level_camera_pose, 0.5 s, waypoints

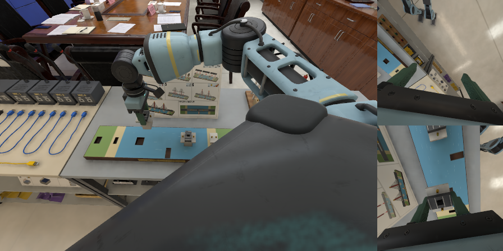R -173 425 388, 0 100 0, -3 0 -100, 50. L -419 208 -32, 0 100 0, -79 0 -62, 110. Base. Head -38 51. Camera 1389, 0 78 63, 100 0 0
R457606347500600500497500400050 L395552242500600500421500438110 B500500500 E500500

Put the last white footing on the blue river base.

R446619342501600500497500400040
